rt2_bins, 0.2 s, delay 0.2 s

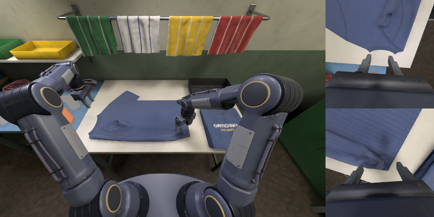R 446 -132 885, 0 1 -100, 48 -88 0, 89. L 539 448 1003, 0 0 -100, -100 0 0, 45. Base. Head 0 49. Camera 51 1 1509, 66 0 -75, 0 -100 0

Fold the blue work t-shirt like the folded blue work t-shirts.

0 127 123 128 128 128 157 83 128 128 128 128 128 128 150 128 128 128 128 128
